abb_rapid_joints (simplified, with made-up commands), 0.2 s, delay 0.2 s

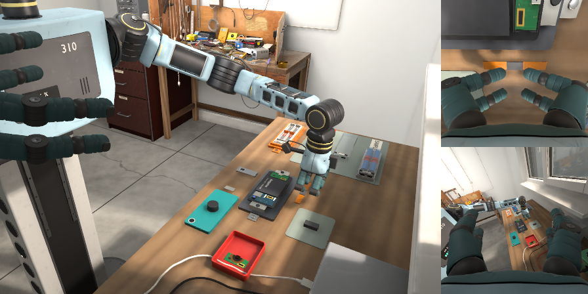R joints 38 52 -2 105 130 -76 65, 454 -185 430, 14 98 -11, 94 -17 -28, 112, tips 19 -66 131, 19 66 131, -19 66 131, -19 -66 131. L joints 57 43 -57 63 65 -87 -73, 561 359 11, -1 0 -100, -6 100 0, 22, tips 19 19 109, 19 -19 109, -19 -19 109, -19 18 109. Torso joints 661. Base. Camera 740 -343 531, -48 73 -49, 83 55 1
T_ROB_R: MoveAbsJ [38.1,51.6,-2.2,105.2,129.7,-76.1,65.3], v10, fine, tool0;
T_ROB_R: g_MoveTo 111.7;
T_ROB_R: Set_thumb [18.6,-65.8,131.2];
T_ROB_R: Set_index [18.6,65.7,131.2];
T_ROB_R: Set_middle [-18.6,65.7,131.2];
T_ROB_R: Set_ring [-18.6,-65.7,131.2];
T_ROB_L: MoveAbsJ [56.7,42.7,-57.1,62.6,64.7,-86.9,-72.7], v10, fine, tool0;
T_ROB_L: g_MoveTo 22.2;
T_ROB_L: Set_thumb [18.6,19.2,109.0];
T_ROB_L: Set_index [18.6,-19.2,108.9];
T_ROB_L: Set_middle [-18.6,-19.1,108.6];
T_ROB_L: Set_ring [-18.6,18.5,108.6];
Set_torso [660.7];
Set_base [0.0,0.0,0.0];

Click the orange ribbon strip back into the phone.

T_ROB_L: MoveAbsJ [56.2,42.3,-57.2,61.7,64.5,-85.9,-73.0], v20, fine, tool0;
T_ROB_L: g_MoveTo 22.3;
T_ROB_L: Set_thumb [18.6,19.3,108.9];
T_ROB_L: Set_index [18.6,-20.0,108.9];
T_ROB_L: Set_middle [-18.6,-19.1,108.5];
T_ROB_L: Set_ring [-18.6,18.9,108.4];
Set_base [-0.1,-0.2,0.0];
